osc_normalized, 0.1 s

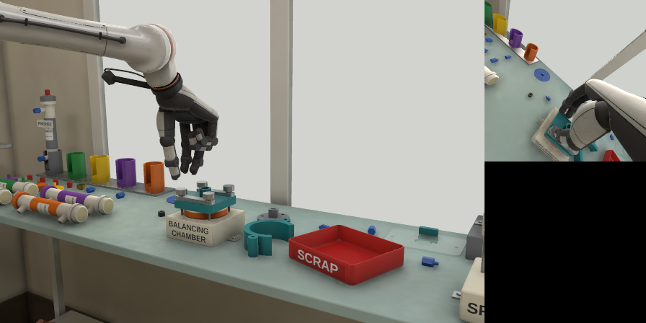R 524 -309 156, 0 -1 -100, 100 1 0, 36, tips 21 37 177, 33 95 178, 9 95 178, -14 57 94, -31 56 85. Camera -392 -882 375, 89 41 -19, 42 -91 -1

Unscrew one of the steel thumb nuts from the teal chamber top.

[-0.040, -0.008, -0.061, 0.000, 0.000, -0.014, 0.47, 0.000, 0.000, 0.000, 0.000, 0.000, 0.000, 0.000, 0.000, 0.000, 0.000, 0.000, 0.000, 0.000, 0.000, 0.000]
